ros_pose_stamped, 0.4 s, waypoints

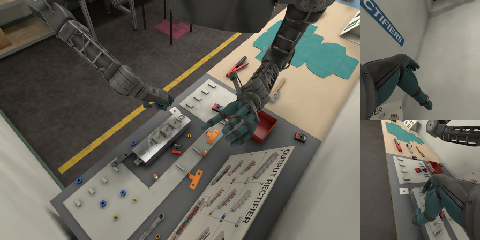R 231 -151 111, -9 -5 -99, -41 91 -1, 32, tips 16 14 108, 16 79 109, 6 44 74, -10 40 66. L 460 93 395, 77 -61 -15, -50 -44 -75, 96, tips 15 12 123, 21 -106 124, 4 -106 125, -13 -107 122. Base. Camera 745 87 805, -56 -16 -81, -30 95 3
right_pose: {position: {x: 0.2306, y: -0.1507, z: 0.1107}, orientation: {x: 0.211, y: -0.976, z: 0.015, w: 0.050}}
right_gripper: {position: 0.0320}
right_thumb: {thumb_x: 0.0158, thumb_y: 0.0144, thumb_z: 0.1078}
right_index: {index_x: 0.0155, index_y: 0.0791, index_z: 0.1090}
right_middle: {middle_x: 0.0062, middle_y: 0.0435, middle_z: 0.0740}
right_ring: {ring_x: -0.0096, ring_y: 0.0400, ring_z: 0.0660}
left_pose: {position: {x: 0.4598, y: 0.0926, z: 0.3945}, orientation: {x: -0.549, y: 0.525, z: -0.648, w: 0.060}}
left_gripper: {position: 0.0960}
left_thumb: {thumb_x: 0.0150, thumb_y: 0.0120, thumb_z: 0.1231}
left_index: {index_x: 0.0211, index_y: -0.1057, index_z: 0.1242}
left_middle: {middle_x: 0.0040, middle_y: -0.1062, middle_z: 0.1253}
left_ring: {ring_x: -0.0126, ring_y: -0.1069, ring_z: 0.1215}
base: {forward: 0.0000, left: 0.0000, turn_left: 0.000}

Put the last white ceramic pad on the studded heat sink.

right_pose: {position: {x: 0.2132, y: -0.1406, z: 0.1067}, orientation: {x: 0.455, y: -0.889, z: 0.026, w: 0.047}}
right_gripper: {position: 0.0322}
right_thumb: {thumb_x: 0.0157, thumb_y: 0.0140, thumb_z: 0.1087}
right_index: {index_x: 0.0153, index_y: 0.0792, index_z: 0.1086}
right_middle: {middle_x: 0.0062, middle_y: 0.0436, middle_z: 0.0740}
right_ring: {ring_x: -0.0095, ring_y: 0.0400, ring_z: 0.0661}
left_pose: {position: {x: 0.4602, y: 0.0929, z: 0.3944}, orientation: {x: -0.548, y: 0.526, z: -0.648, w: 0.059}}
base: {forward: 0.0000, left: -0.0001, turn_left: 0.000}
